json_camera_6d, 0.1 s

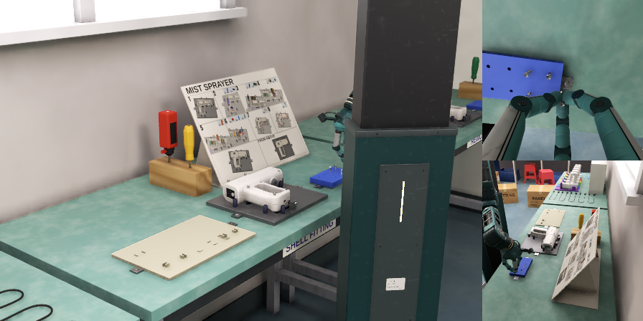R 332 -7 2062, 0 95 30, 88 -15 46, 0, tips 0 -9 151, 7 4 152, -6 4 152. Base. Camera 674, 0 -95 -30
{"arm": {"position": [0.332, -0.007, 2.062], "rotation": [-0.482, -0.266, 0.835, 0.876, -0.149, 0.458], "gripper": 0.000, "thumb": [0.000, -0.009, 0.151], "index": [0.007, 0.004, 0.152], "middle": [-0.006, 0.004, 0.152]}, "base": [0.000, 0.000, 0.000]}

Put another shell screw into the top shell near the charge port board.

{"arm": {"position": [0.332, -0.015, 2.058], "rotation": [-0.481, -0.264, 0.836, 0.876, -0.147, 0.458], "gripper": 0.000, "thumb": [0.000, -0.006, 0.150], "index": [0.004, 0.002, 0.150], "middle": [-0.003, 0.001, 0.150]}, "base": [0.000, 0.000, 0.000]}
